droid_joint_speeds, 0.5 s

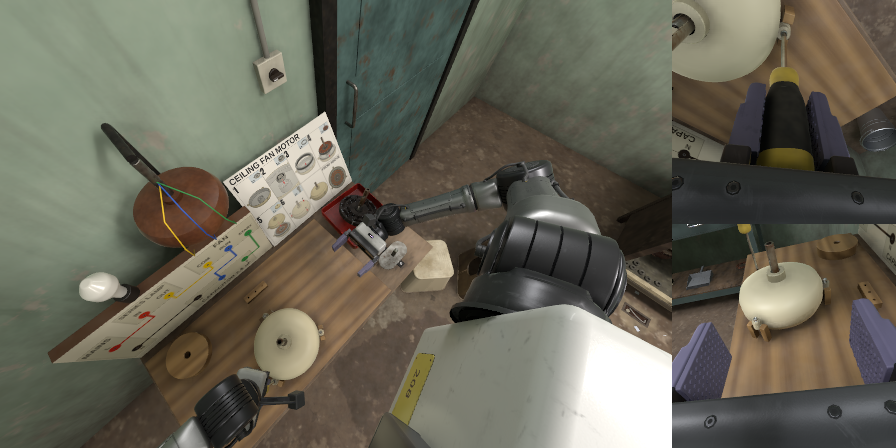R joints -20 60 -28 106 -24 47 -129, 278 -254 1002, 26 96 -9, 97 -26 0, 92. L joints 74 34 -117 131 -125 73 -53, 290 119 1016, 0 0 -100, -36 93 0, 29. Torso joints 547. Base. Camera 193 -52 1675, 23 -37 -90, -85 -53 0

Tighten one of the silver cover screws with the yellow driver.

[0.00, 0.00, 0.00, 0.01, 0.00, 0.00, 0.00, 0.02, 0.38, -0.24, -0.43, 0.00, 0.05, -0.36, -1.88, 1.00, -0.002, 0.000, 0.000, 0.000]
